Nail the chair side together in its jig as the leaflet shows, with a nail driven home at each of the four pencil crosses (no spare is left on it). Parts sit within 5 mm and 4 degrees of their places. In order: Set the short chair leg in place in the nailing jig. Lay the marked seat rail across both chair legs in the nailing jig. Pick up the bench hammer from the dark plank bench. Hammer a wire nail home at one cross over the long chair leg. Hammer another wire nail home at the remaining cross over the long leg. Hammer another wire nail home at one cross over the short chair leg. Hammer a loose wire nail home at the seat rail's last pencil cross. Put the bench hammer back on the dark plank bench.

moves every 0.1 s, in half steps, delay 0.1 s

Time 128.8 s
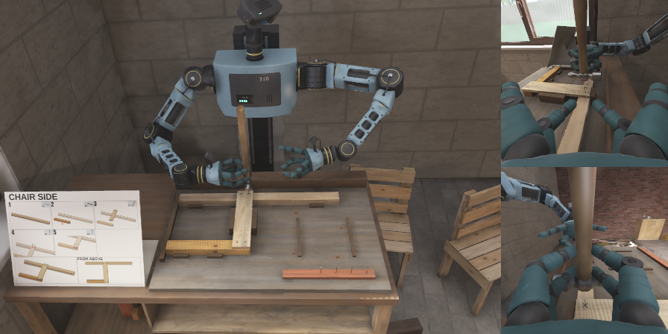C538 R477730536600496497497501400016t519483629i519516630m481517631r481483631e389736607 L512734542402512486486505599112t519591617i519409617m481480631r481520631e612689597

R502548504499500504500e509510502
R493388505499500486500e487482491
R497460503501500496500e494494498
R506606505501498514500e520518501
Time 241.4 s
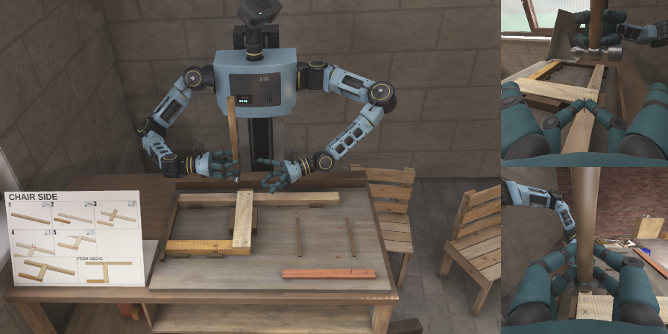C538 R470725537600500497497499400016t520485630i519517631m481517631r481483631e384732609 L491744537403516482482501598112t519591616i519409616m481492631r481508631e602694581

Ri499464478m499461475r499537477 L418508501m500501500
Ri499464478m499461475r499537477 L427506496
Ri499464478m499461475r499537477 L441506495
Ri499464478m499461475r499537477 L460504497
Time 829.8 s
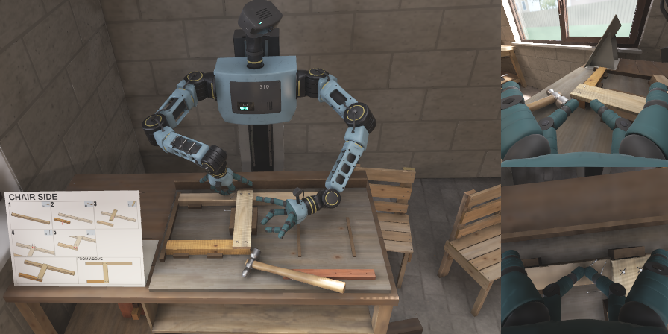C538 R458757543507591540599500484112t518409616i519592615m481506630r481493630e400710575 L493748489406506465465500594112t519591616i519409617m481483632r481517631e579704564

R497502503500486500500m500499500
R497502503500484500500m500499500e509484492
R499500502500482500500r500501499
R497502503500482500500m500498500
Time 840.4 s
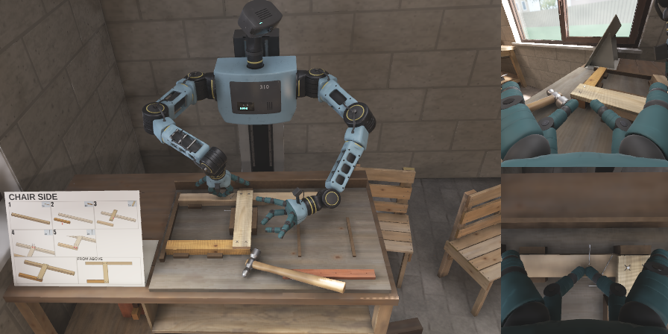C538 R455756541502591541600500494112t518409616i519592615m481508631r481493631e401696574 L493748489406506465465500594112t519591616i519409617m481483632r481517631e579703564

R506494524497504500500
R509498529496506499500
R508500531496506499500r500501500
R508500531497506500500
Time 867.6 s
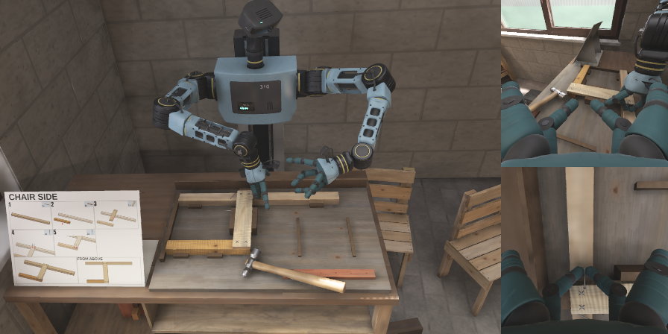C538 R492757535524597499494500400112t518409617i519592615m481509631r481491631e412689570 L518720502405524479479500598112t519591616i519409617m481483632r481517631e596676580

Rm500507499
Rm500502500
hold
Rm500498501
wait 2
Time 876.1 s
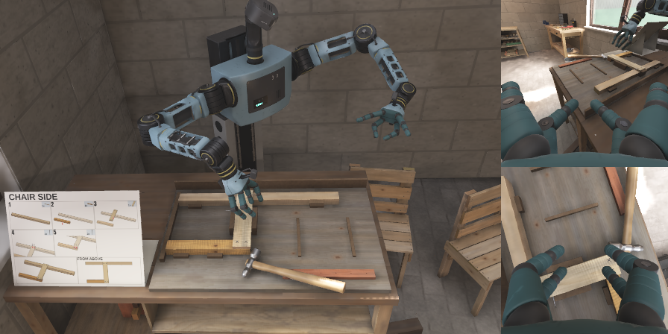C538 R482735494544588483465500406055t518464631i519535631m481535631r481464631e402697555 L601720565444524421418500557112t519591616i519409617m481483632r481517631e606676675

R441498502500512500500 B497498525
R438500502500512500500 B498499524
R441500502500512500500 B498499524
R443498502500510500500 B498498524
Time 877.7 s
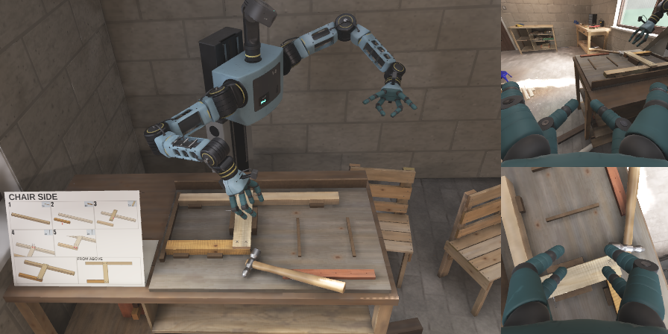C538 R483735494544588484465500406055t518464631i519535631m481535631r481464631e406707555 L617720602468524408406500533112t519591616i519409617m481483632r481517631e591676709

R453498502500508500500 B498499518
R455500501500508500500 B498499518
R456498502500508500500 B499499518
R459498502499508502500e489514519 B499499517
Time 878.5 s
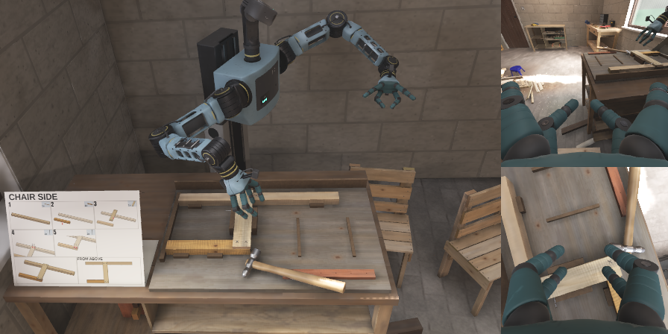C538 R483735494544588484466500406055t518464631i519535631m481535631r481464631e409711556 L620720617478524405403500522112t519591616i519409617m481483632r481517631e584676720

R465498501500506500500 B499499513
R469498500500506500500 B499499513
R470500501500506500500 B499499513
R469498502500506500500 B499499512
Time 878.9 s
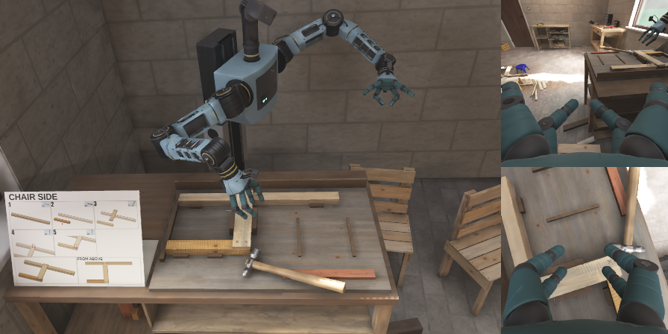C538 R483735494545588484465500406055t518464631i519535631m481535631r481464631e410712557 L621720623482524405402500518112t519591616i519409617m481483632r481517631e580676725

R472498502500506500500 B499500510
R475498502 B499500510
R477500502499504502500 B499500509
R477500502499504502500 B499499509
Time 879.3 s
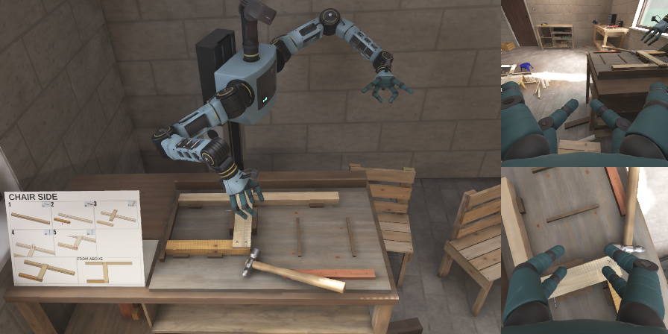C538 R483735494545588484466500406055t518464631i519535631m481535631r481464631e412712558 L622720628486524404401500515112t519591616i519409617m481483632r481517631e577676729

R479500500500504500500 B499499508
R480498502500504500500 B499499507
R483498501 B499500506
R485498503500504500500e499508504 B500500506
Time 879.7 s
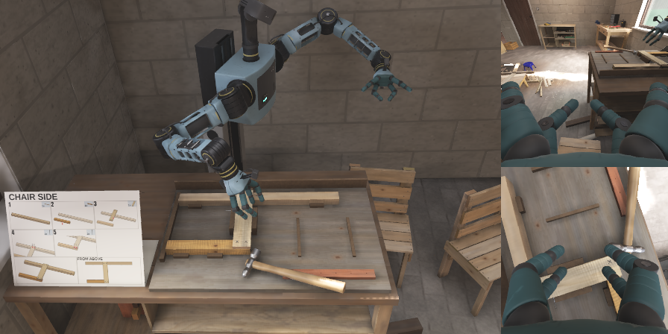C538 R483735494544588484465500406055t518464631i519535631m481535631r481464631e412713558 L622720631488524404401500513112t519591616i519409617m481483632r481517631e575676730

R487498502 B500500505
R489498501 B500500504
B499500503
R493498502 B499500502
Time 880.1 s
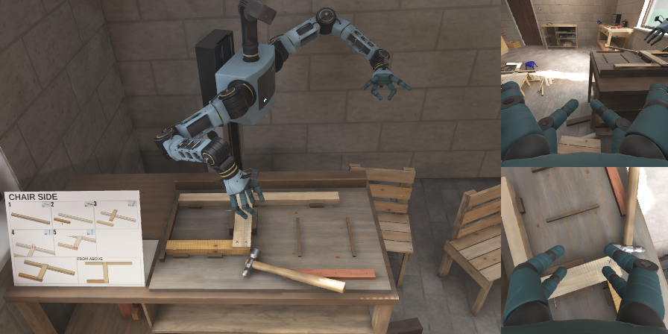C538 R483735494544588484465500406055t518464631i519535631m481535631r481464631e413714558 L622720634489524404401500511112t519591616i519409617m481483632r481517631e573676732

R493498502500502500500 B500500502
hold
hold
R499500502
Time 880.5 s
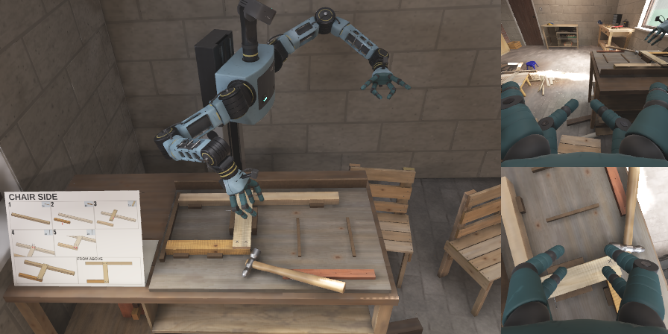C538 R483735494544588483465500406055t518464631i519535631m481535631r481464631e413714558 L622720634490524404401500510112t519591616i519409617m481483632r481517631e573677733

hold
hold
hold
hold
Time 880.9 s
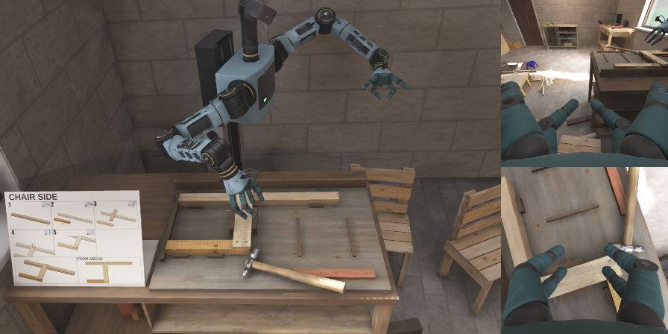C538 R483735494544588483465500406055t518464631i519535631m481535631r481464631e413714558 L622720634490524404401500510112t519591616i519409617m481483632r481517631e573676733

R499502489502500504500
R499506473503502508500
R501514446507504516500
R504520422510504525500
R507524403511504530500
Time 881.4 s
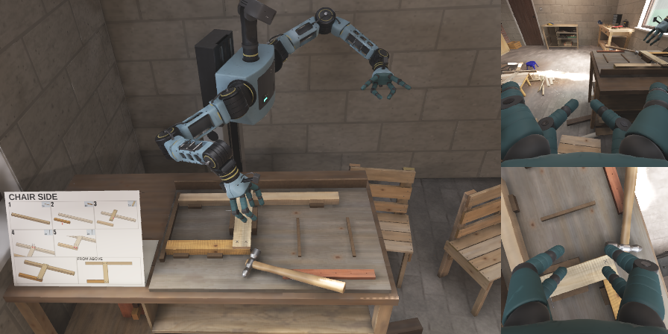C538 R483737490540590485464501407055t518464631i519535631m481535631r481464631e415711554 L622720634490524404401500510112t519591616i519409617m481483632r481517631e573677733

R506526395511506533500
R506528395511506533500
R506526400511506533500
R504520422508504528500
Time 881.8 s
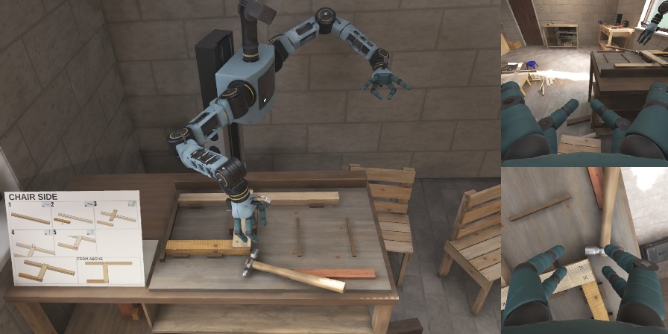C538 R484742471522597493462502408055t518464631i519535631m481535631r481464631e430703539 L622720634490524404401500510112t519591616i519409617m481483632r481517631e573676733

R503512447504504520500
R499504473
R498500490
R498498499
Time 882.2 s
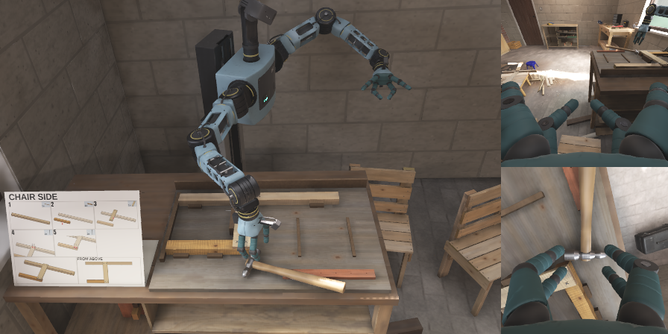C538 R484745460509600498459501409055t518464631i519535631m481535631r481464631e447698530 L622720634490524404401500510112t519591616i519409617m481483632r481517631e573676733

hold
R500498503499500502500
hold
hold
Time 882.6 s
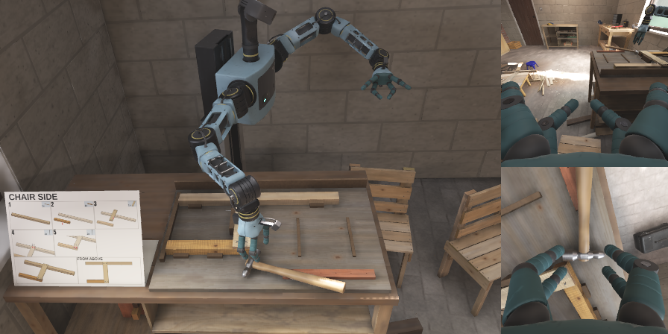C538 R484745460508600497459501409055t518464631i519535631m481535631r481464631e447698530 L622720634490524404401500510112t519591616i519409617m481483632r481517631e573676733

hold
R499498502
R502504501
R506516500
R513532498498502499500
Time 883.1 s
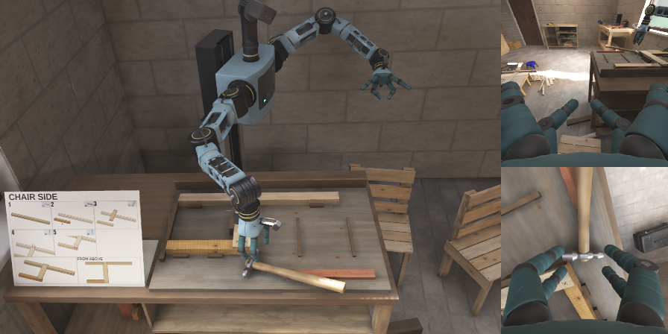C538 R484745460508600497459500409055t518464631i519535631m481535631r481464631e447698530 L622720634490524404401500510112t519591616i519409617m481483632r481517631e573676733

R518552494
R518562494
R514564496
R510558498
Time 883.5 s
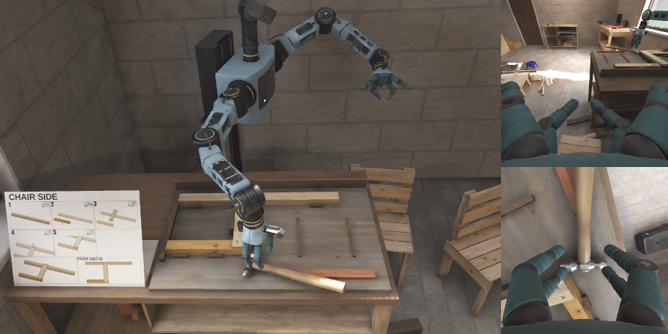C538 R487754459508600496458500409055t518464631i519535631m481535631r481464631e449699530 L622720634490524404401500510112t519591616i519409617m481483632r481517631e573676733

R506548500
R502536501
R502524501
R500516503
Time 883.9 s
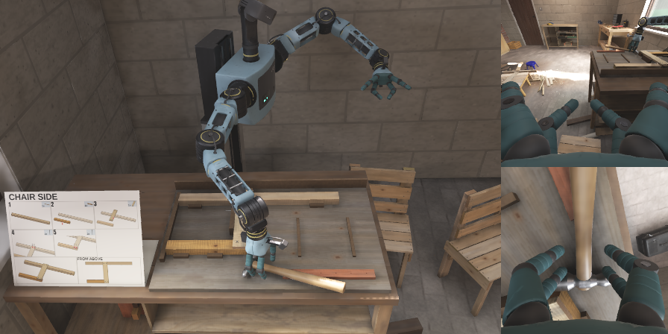C538 R489763458508600496458500409055t518464631i519535631m481535631r481464631e451700529 L622720634490524404401500510112t519591616i519409617m481483632r481517631e573676733

R500510503
hold
Rm500501500
hold
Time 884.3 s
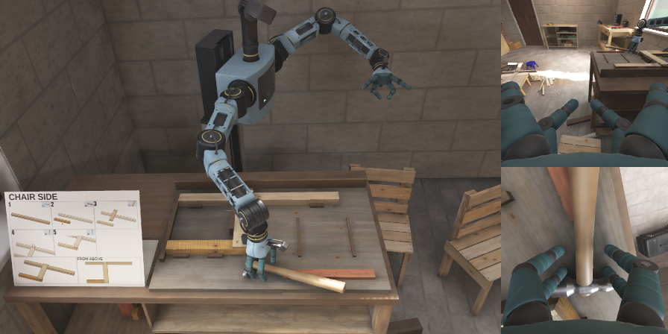C538 R489765458508600496458500409055t518464631i519535631m481536631r481465631e452700529 L622720635490524404401500510112t519591616i519409617m481483632r481517631e573676733

hold
Rt500505500i500495500m500495500r500505500
R499500502
R499496502t500505500i500495500
R496492502t500505500i500495500m500495500r500505500
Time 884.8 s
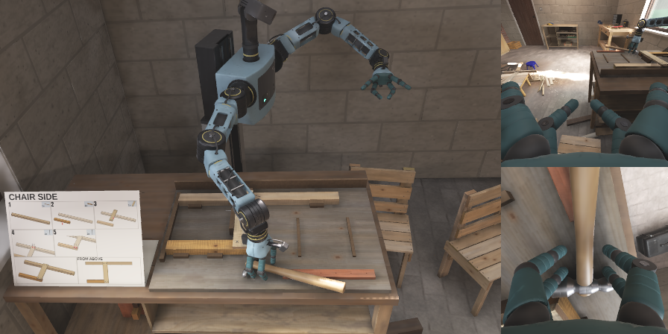C538 R489765458508600496458500409048t518468631i519532631m481535631r481467631e452700529 L622720634490524404401500510112t519591616i519409617m481483632r481517631e573676733

R496488502t500505500i500495500m500495500r500505500
R497488503t500505500i500495500m500495500r500505500
Rt500505500i500495500m500495500r500505500
Rt500505500i500495500m500495500r500505500
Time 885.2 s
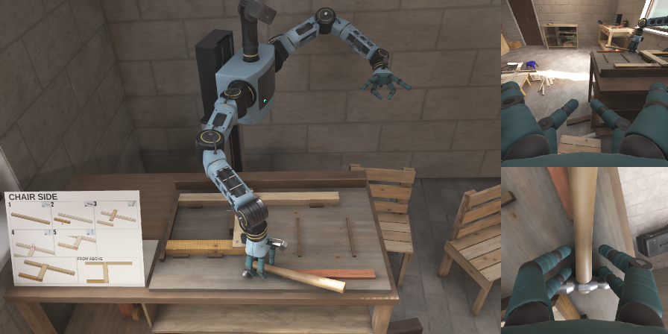C538 R488764458508600496458500409037t518474631i519527631m481529631r481472631e451700529 L622720634490524404401500510112t519591616i519409617m481483632r481517631e573676733

Rt500505500i500495500m500495500r500505500
Rt500505500i500495500m500495500r500505500
Rt500505500i500495500m500495500r500504500
Rt500505500i500495500m500495500r500504500
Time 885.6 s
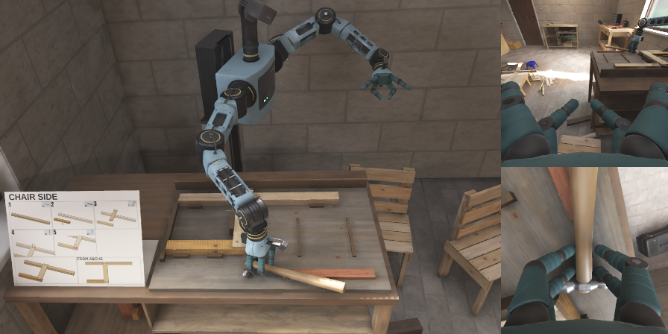C538 R489764458508600496458500409025t518480631i519521631m481524631r481478631e451700529 L622720634490524404401500510112t519591616i519409617m481483632r481517631e573676733

Rt501500500i500495500m500495500r500504500
Rt500499500i500495500m500495500r500504500
Ri500499500m500495500r500504500
Rt500506498i500492497m500492497r500507498
Rt500517494i500477489m500478490r500523490
Rt500525488i500464479m500465479r500535480
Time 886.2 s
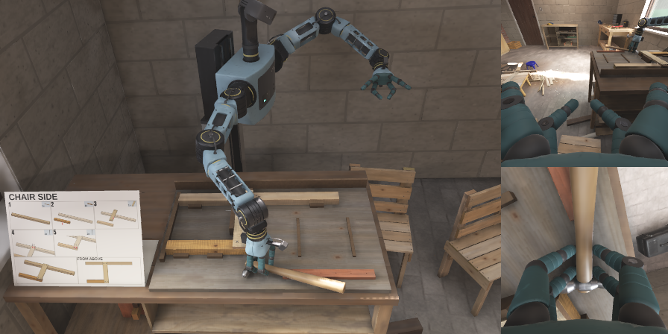C538 R488764458508600496458500409019t519482631i519517631m481518631r481481631e451700529 L622720634490524404401500510112t519591616i519409617m481483632r481517631e573676733

R500494503t500526486i500462475m500462476r500538476
R499488504t500525487i500462476r500537477
R497472503
R497454503
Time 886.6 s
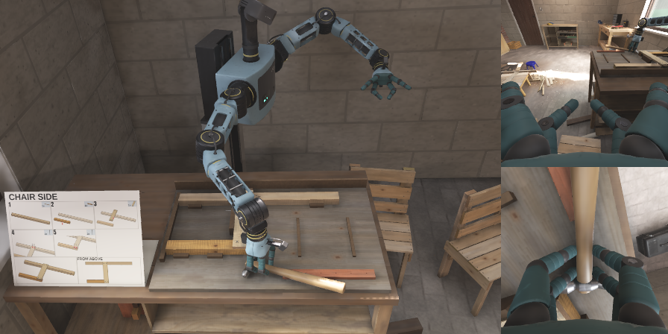C538 R489763458508600496458500409016t519484630i519516631m481517631r481483630e450700529 L622720634490524404401500510112t519591616i519409617m481483632r481517631e573676733

R499434504
R499418504
R499426504
R500444503
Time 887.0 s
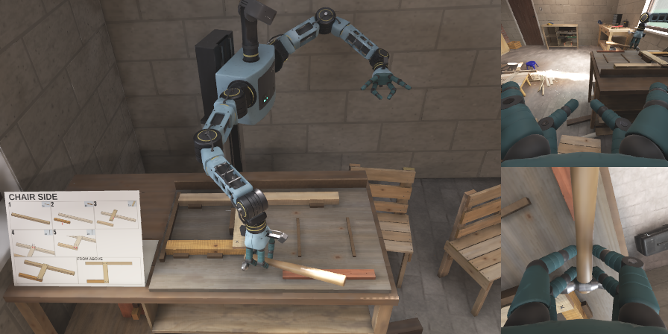C538 R488752458508600496458500409016t519484630i519516631m481517631r481483630e450699529 L622720634490524404401500510112t519591616i519409617m481483632r481517631e573676733

R500468503
hold
hold
hold
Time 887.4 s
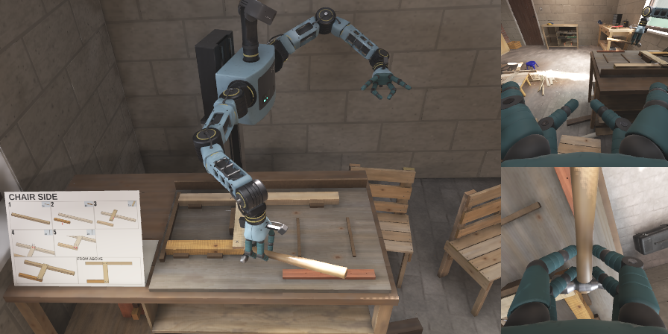C538 R489747458508600496458500409016t519484630i519516631m481517631r481483630e450698529 L622720634490524404401500510112t519591616i519409617m481483632r481517631e573676733

R498486506
R496478507498502496500
R493468515495502490500
R488464526490504484500
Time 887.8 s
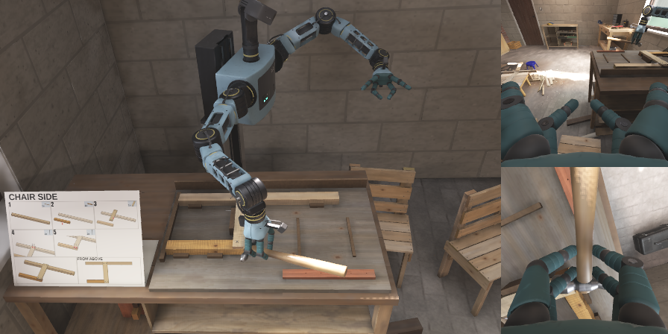C538 R488745459510599495458500409016t519484630i519516631m481517631r481483630e448698530 L622720634490524404401500511112t519591616i519409617m481483632r481517631e573676733

R482466537487504475500e418522535 Le503502497
R478470544483506470500
R478474547483506467500
R480476548485506466500
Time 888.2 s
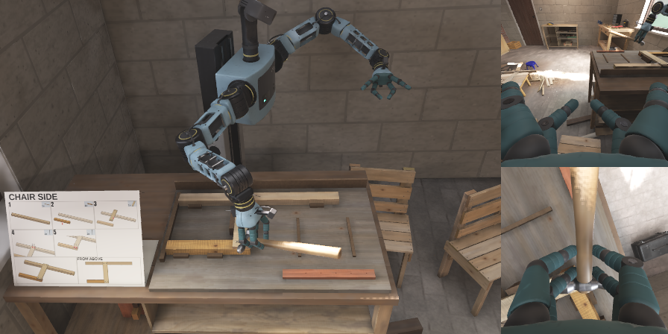C538 R486740464523596486455498411016t519484630i519516631m481517631r481483630e436701535 L622720634490524404401500511112t519591616i519409617m481483632r481517631e573677733

R480474548485506466500
R478474547483506467500
R478474547483506467500
R478474547483504467500e450550571
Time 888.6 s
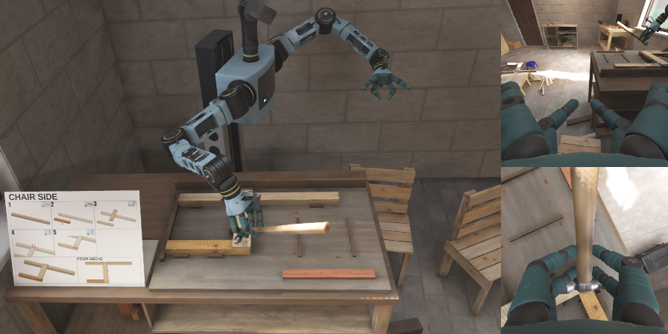C538 R482737471541588475451498413016t519484630i519516631m481517631r481483630e422708546 L622720634490524404401500511112t519591616i519409617m481483632r481517631e573677733

R478476547485504469500
R481478544485504469500
R484482537488504474500
R491486526492502482500
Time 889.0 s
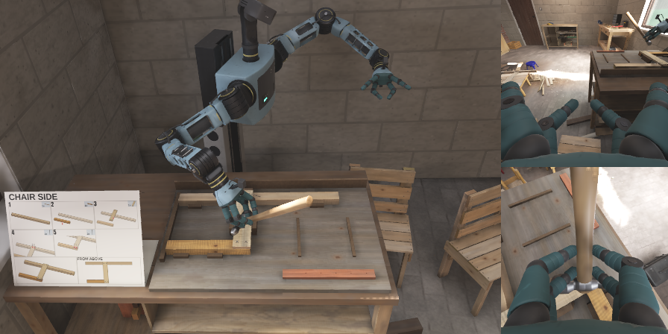C538 R479732480557574464448499415016t519484630i519516631m481517631r481483630e412718562 L622720634490524404401500511112t519591616i519409617m481483632r481517631e573677733

R493490515495502490500
R496494507
R499496504501500498500
hold
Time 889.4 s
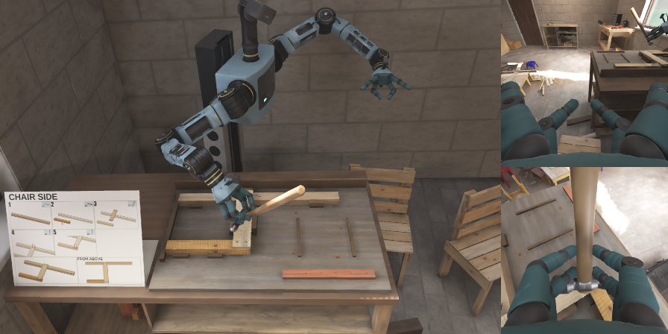C538 R478732481560570462447499415016t519484630i519516631m481517631r481483630e411720565 L622720634490524404401500510112t519591616i519409617m481483632r481517631e573677733

hold
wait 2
R498494506
R499494507
hold
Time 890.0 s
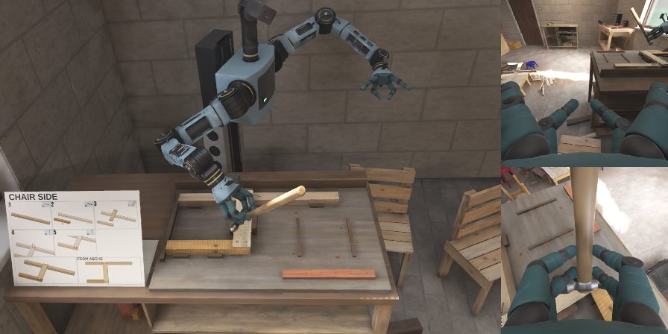C538 R479732481560571463447500415016t519484630i519516631m481517631r481483630e411720565 L622720634490524404401500510112t519591616i519409617m481483632r481517631e573677733

hold
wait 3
R502494504 B500500499
B500500498
R505496504498498499500 B500500497
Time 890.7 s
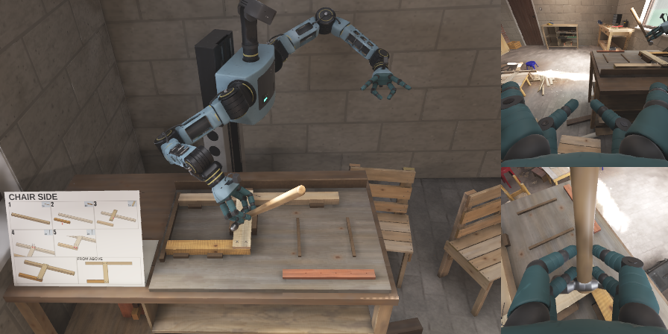C538 R479731482560571463447500415016t519484630i519516631m481517631r481483630e411720565 L622720634490524404401500511112t519591616i519409617m481483632r481517631e573677732

R507496504 B500500497
R510496503 B501500496
R513494503500498500500 B501500495
R516496503500496500500 B501501494
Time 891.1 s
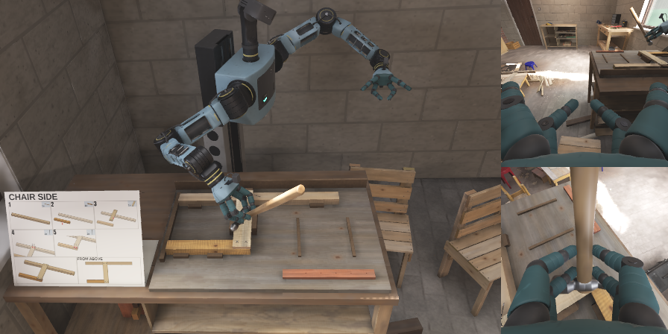C538 R479731481560570462447500415016t519484630i519516631m481517631r481483630e410720565 L622720632488524404401500512112t519591616i519409617m481483632r481517631e575677731

R516496503 B500501493
R517494504500496500500 B500500493
R519494503500496500500 B501500492
R521496503500496500500 B501501491
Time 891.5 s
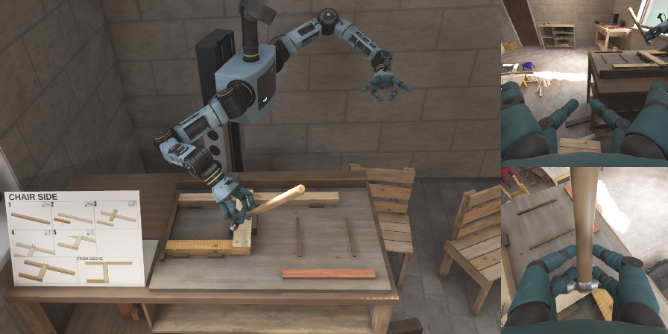C538 R478731482560571463447500415016t519484630i519516631m481517631r481483630e409719564 L621720629486524404401500514112t519591616i519409617m481483632r481517631e576677729

R524496502500496500500 B501501490
R527494505500494500500 B501500490
R527494505498494499500 B501500489
R529496503498494499500 B501501488
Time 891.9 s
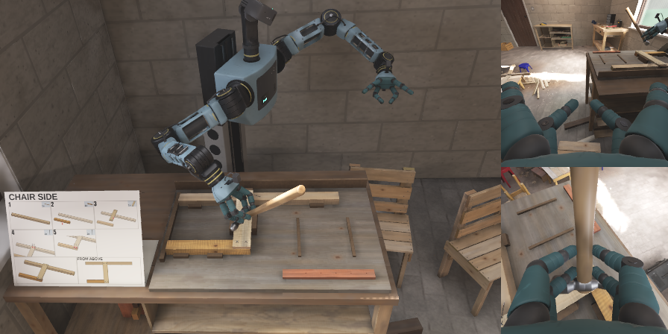C538 R478731481560571463447500415016t519484630i519516631m481517631r481483630e408718564 L621720624483524404401500517112t519591616i519409617m481483632r481517631e579677726

R533496505498494499500e511502481 B501501488
R536494504500494500500 B501501487
R536496504500494500500 B501500486
R537496503500492500500 B501500485
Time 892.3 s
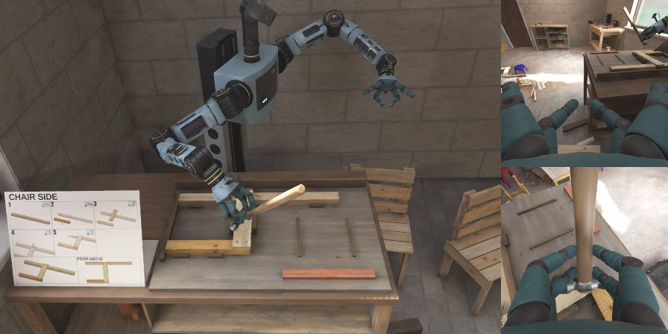C538 R478731482560571462447500415016t519484630i519516631m481517631r481483630e407718564 L620720619479524405402500521112t519591616i519409617m481483632r481517631e582677722

R539496504501492498500 B501501485
R541496504501492498500 B502501485
R544494506500492500500 B502501484
R547494503498492499500 B502501483
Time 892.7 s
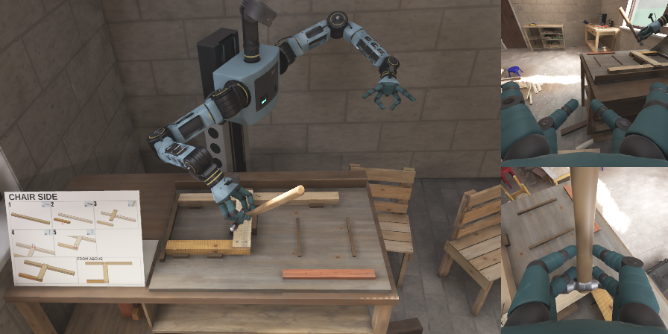C538 R478731481560571463447500415016t519484630i519516631m481517631r481483630e405716563 L619720613476524406403500525112t519591616i519409617m481483632r481517631e585677718

R547496503498492499500 B501501482
R546496505500490500500 B501501482
R549494505500490500500 B502501481
R551494505500490500500e519492469 B502501481
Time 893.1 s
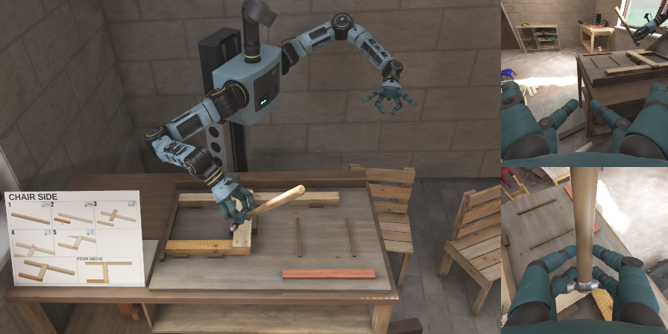C538 R478732482560571463447500415016t519484630i519516631m481517631r481483630e403714563 L617720605471524408405500530112t519591616i519409617m481483632r481517631e589677712

R554496504500490500500e519492469 B502501480
R554496504498490499500e520494470 B502501480
R554494504498490499500 B502501479
R556494506498490499500 B502501479
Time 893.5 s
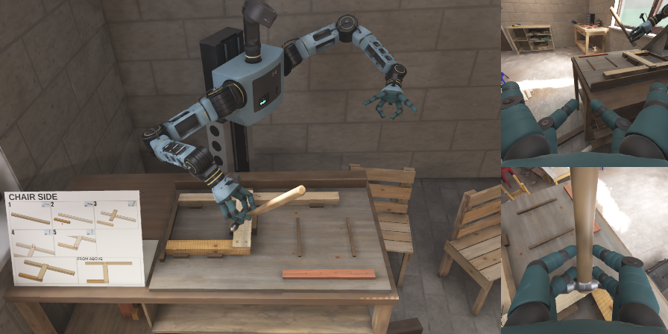C538 R479732481560571463447500415016t519484630i519516631m481517631r481483630e401713562 L615720596465524410407500536112t519591616i519409617m481483632r481517631e593677705

R559496505500490500500 B502501478
R560494507500488500500 B502501478
R561494505500488500500 B502501478
R561494505500488500500 B502501478
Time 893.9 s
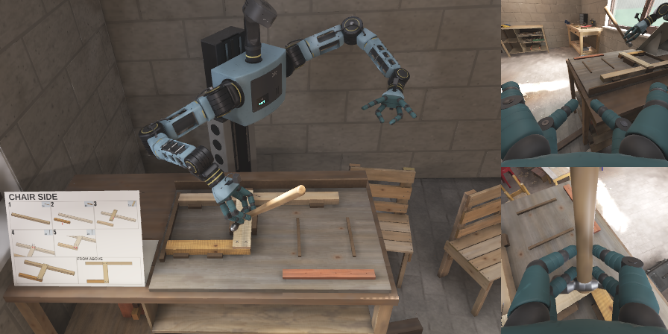C538 R479732481560571463447500415016t519484630i519516631m481517631r481483630e399710561 L612720587459524412409500542112t519591616i519409617m481483632r481517631e597676698

R561496505501490498500 B502501477
R561496505500488500500 B502501476
R563494506498488499500 B502501476
R564494505498488499500 B502501476
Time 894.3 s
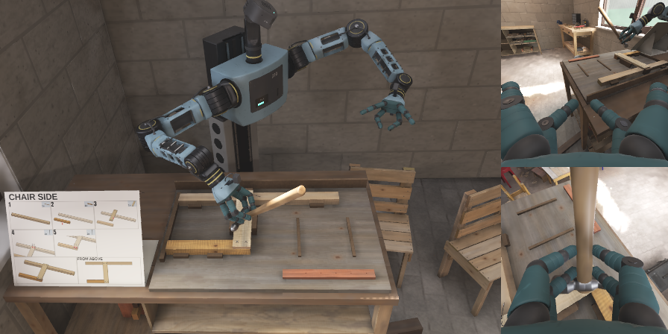C538 R479732481560571463447500415016t519484630i519516631m481517631r481483630e398706560 L607720578453524415413500549112t519591616i519409617m481483632r481517631e601676689

R566494506498488499500 B502501476
R566496506500488500500 B502502476
R567496505500488500500 B502502476
R567494505500488500500 B502501475
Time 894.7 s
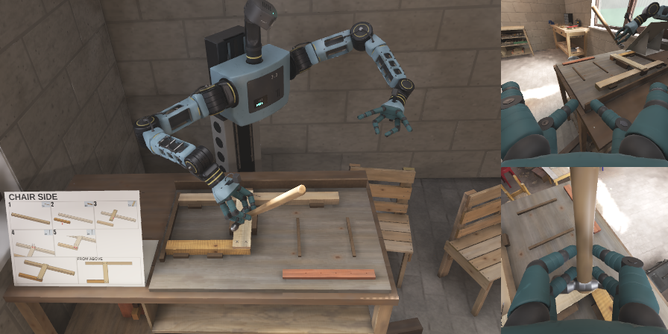C538 R479732481560571463448500415016t519484630i519516631m481517631r481483630e396702560 L602720569447524419416500555112t519591616i519409617m481483632r481517631e604676680

R567494505498488499500 B502501475
R566496506498488499500 B503501475
R569496506500488500500 B503501475
R570494505500488500500 B502501475
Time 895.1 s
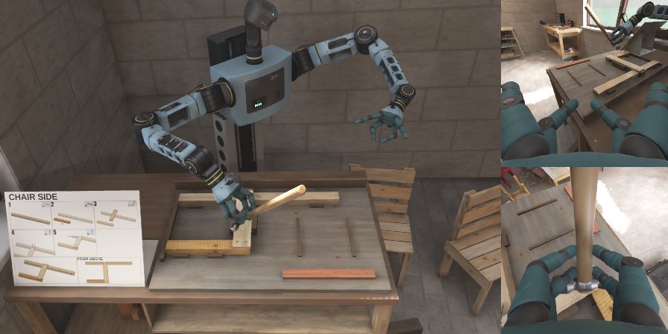C538 R479731481560570462447500415016t519484630i519516631m481517631r481483630e395698560 L596720559441524423421500561112t519591616i519409617m481483632r481517631e606676670

R570494505500486500500 B502502475
R567494508498486499500 B502502475
R567494508498488499500 B502501474
R569496506500488500500e543476465 B502501474
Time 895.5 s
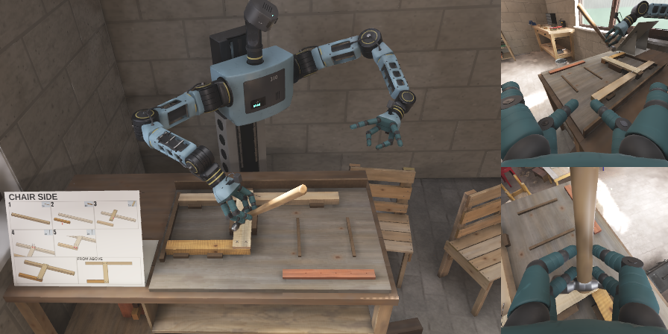C538 R479731482560571463448500415016t519484630i519516631m481517631r481483630e396695560 L590720551435524428426500567112t519591616i519409617m481483632r481517631e608676660

R567496505501488498500 B503501475
R567494505500488500500 B503501475
R569494506498488499500 B502501475
R569494506498488499500 B502501475
